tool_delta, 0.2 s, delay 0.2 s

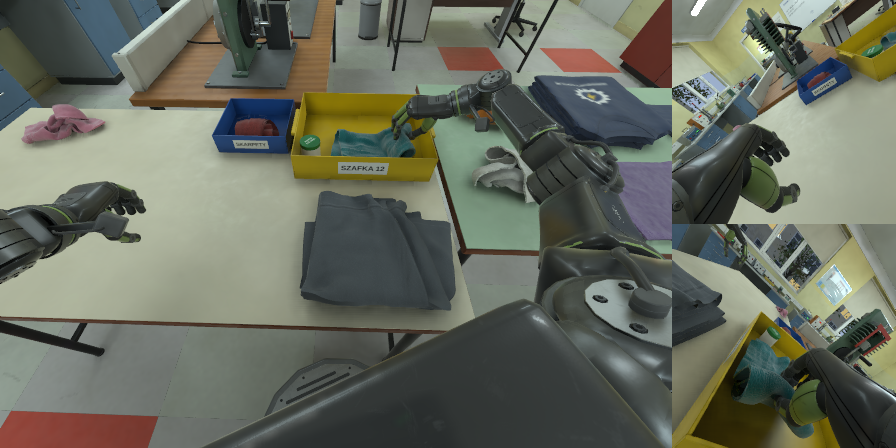R 179 436 606, -38 92 14, -91 -39 13, 9, tips 14 37 123, 21 61 125, 4 62 125, -12 57 122, -27 58 110. L -371 390 286, -5 97 25, 20 26 -95, 40, tips 15 -19 124, 21 -74 126, 4 -74 125, -13 -75 122, -27 -76 109. Base. Head -22 54. Camera 514, 0 81 59, 100 0 0

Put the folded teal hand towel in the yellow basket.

R499492507501500500491t503516494i499491497m500496498r500499500 L500500500500500500501t500500500i500500500m500499500r500500500l500500500 B500500500 E501500
